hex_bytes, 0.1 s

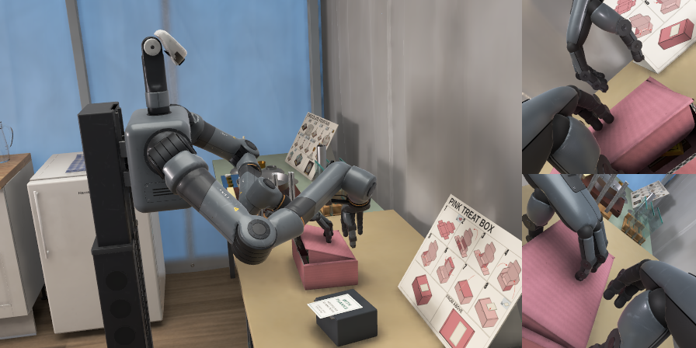R 219 647 1530, 2 100 0, 1 0 100, 60, tips 17 8 124, 27 85 124, 6 85 125, -16 85 121. L 117 681 1592, 22 97 4, -97 23 -6, 66, tips 16 -8 123, 27 -89 124, 6 -92 125, -16 -88 121. Base. Camera 1562, -2 28 96, 100 6 0

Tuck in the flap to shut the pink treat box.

8B47617C08008008005EF8008008008008008008008008008008008007FE8008188397FA7FE778800800800800800800800800800800800800800800800
